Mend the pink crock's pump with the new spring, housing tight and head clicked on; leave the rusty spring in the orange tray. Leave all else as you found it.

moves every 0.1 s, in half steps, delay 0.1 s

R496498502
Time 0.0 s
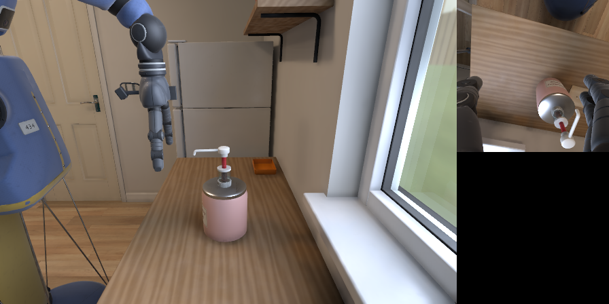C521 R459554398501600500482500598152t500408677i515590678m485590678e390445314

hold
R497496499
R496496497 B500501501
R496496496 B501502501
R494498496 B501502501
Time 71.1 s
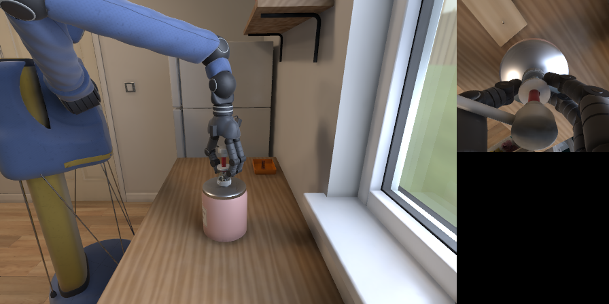C521 R497584431500600499575500434030t500473676i515526677m485526677e400466392

R498498501500500500500t500501500i500499500m500499500
R497498499t500499500i500501500m500501500
R497496499500496500500t500498500i500503500m500503500
R497496499500472500500t500497500i500504500m500504500
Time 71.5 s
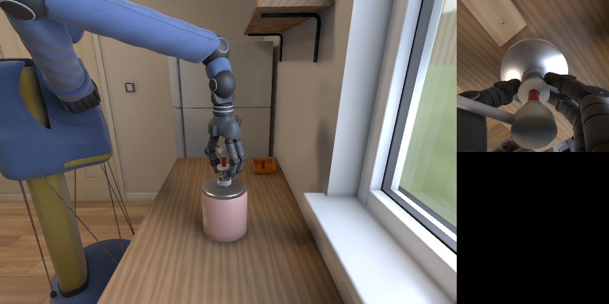C521 R497583431500600499575500434034t500470676i515527678m485527678e400466392

R498494501502446499500t500494500i500508500m500508500
R496494502502422499500t500493500e503478514
R496494500500408500500
R496496500500402500500t500498500
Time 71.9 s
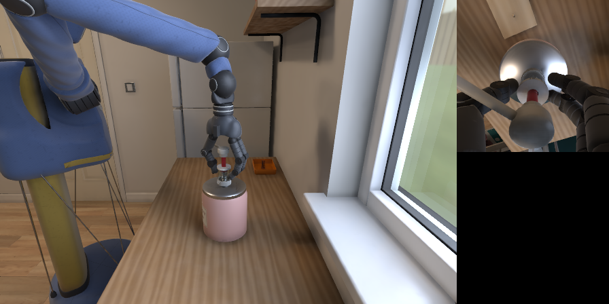C521 R498583431500600500596500472048t500463676i515534678m485535678e399461395

R496498502500400500500e507472523
R498498501502400499500
R498496501503400501500
R497494499500400500500e509470527
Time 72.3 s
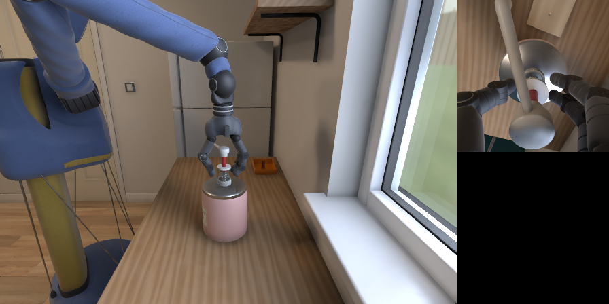C521 R498583431500600500591500542051t500462676i515535678m485536678e400454400

R496496500500400500500
R496496502502400499500
R498498501502398499500e511470530
R497496499500396500500
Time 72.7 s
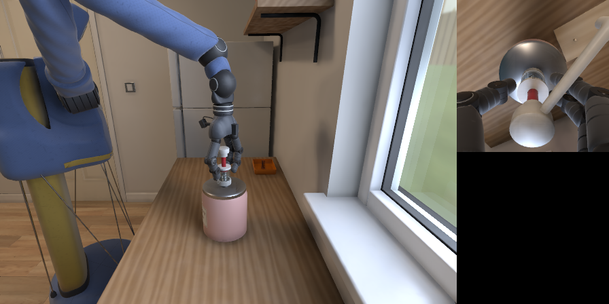C521 R498583431500600500539500592051t500462676i515535678m485536678e400447407

R496496500500394500500
R496496502502396499500
R497496499502396499500e513472536
R497496499500396500500
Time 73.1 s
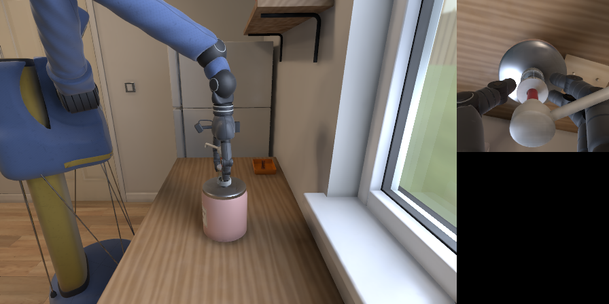C521 R498583431500600500464500593051t500462676i515535678m485536678e402439415

R497496499500396500500
R496496502502396499500
R496496500502394499500e518474540
R496496500502394499500
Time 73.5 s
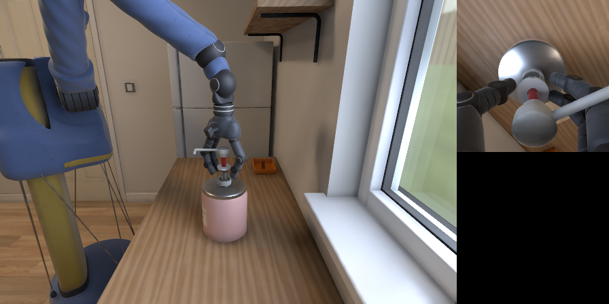C521 R498583431500600500409500542051t500462676i515535678m485536678e404432424

R498496501502396499500
R497496499500396500500
R497496499500396500500e524480548
R496496502502396499500
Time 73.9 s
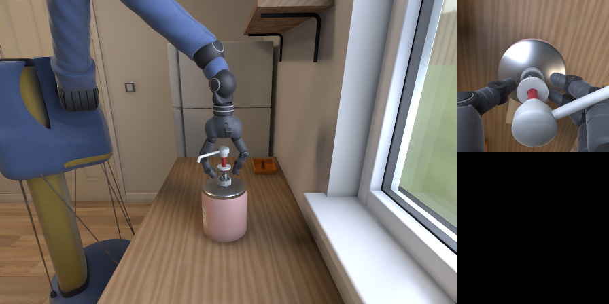C521 R498583431500600499406499467051t500462676i515535678m485536678e407426435

R496496502502396499500
R496496500502396499500e527484549
R496496500500396500500
R498496501500398500500e522494531
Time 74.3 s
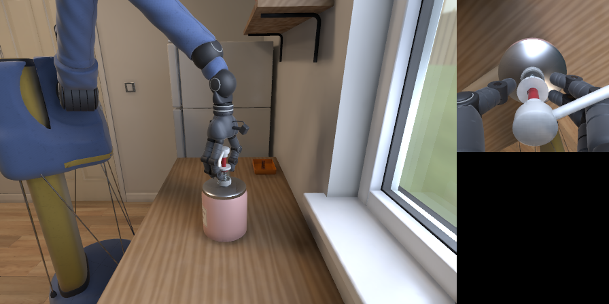C521 R497583431500600500455500411051t500462676i515535678m485536678e411421446

R498496501502400499500e513504505
R496496497502400499500e508508494
R496496497500402500500e505510488
R496498502500414500500e499518467
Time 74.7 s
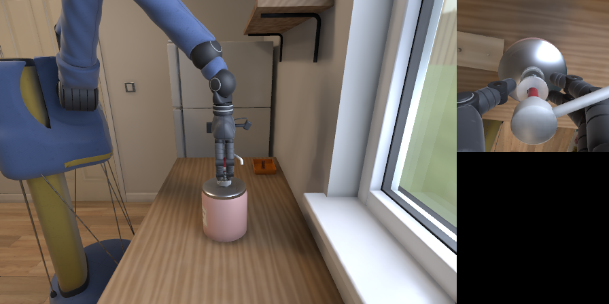C521 R497583431500600500527500404051t500462676i515535678m485536678e412421448

R497498504500430500500e492524448
R498496501500460500500e495522458
hold
R496496502500498500500
